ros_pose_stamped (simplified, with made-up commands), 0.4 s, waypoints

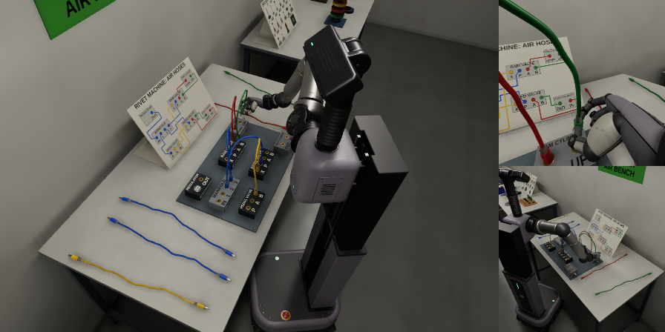R 245 -544 98, 77 33 -54, 39 -92 0, 3, tips 14 27 90, 18 48 92, 5 38 52, -8 37 47. Base. Camera 358 656 1118, -9 -65 -76, -100 9 4
pose: {position: {x: 0.2447, y: -0.5441, z: 0.0984}, orientation: {x: -0.861, y: -0.172, z: -0.469, w: 0.096}}
gripper: {position: 0.0033}
thumb: {thumb_x: 0.0144, thumb_y: 0.0270, thumb_z: 0.0903}
index: {index_x: 0.0184, index_y: 0.0477, index_z: 0.0920}
middle: {middle_x: 0.0050, middle_y: 0.0381, middle_z: 0.0519}
ring: {ring_x: -0.0083, ring_y: 0.0365, ring_z: 0.0466}
base: {forward: 0.0000, left: 0.0000, turn_left: 0.000}

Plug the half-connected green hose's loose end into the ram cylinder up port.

pose: {position: {x: 0.2500, y: -0.5382, z: 0.0880}, orientation: {x: -0.886, y: -0.172, z: -0.422, w: 0.089}}
gripper: {position: 0.0000}
thumb: {thumb_x: 0.0166, thumb_y: 0.0401, thumb_z: 0.0831}
index: {index_x: 0.0184, index_y: 0.0357, index_z: 0.0840}
middle: {middle_x: 0.0050, middle_y: 0.0381, middle_z: 0.0529}
ring: {ring_x: -0.0088, ring_y: 0.0366, ring_z: 0.0465}
base: {forward: -0.0001, left: -0.0001, turn_left: 0.000}
